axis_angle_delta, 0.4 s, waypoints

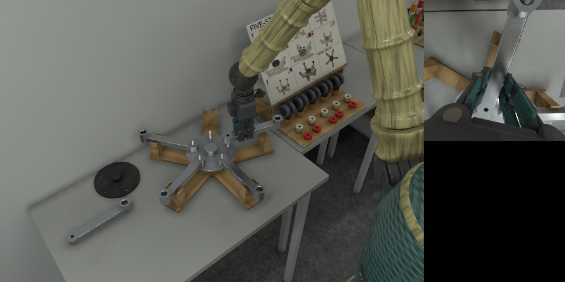R 451 -538 114, -1 -1 -100, -35 94 0, 29. Camera 502 416 1033, 4 -70 -71, -100 -1 -4

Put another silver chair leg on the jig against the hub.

position: 0.0 0.0 -2.3; rotation: -0.16 0.98 0.13 0.1; gripper: 2.0
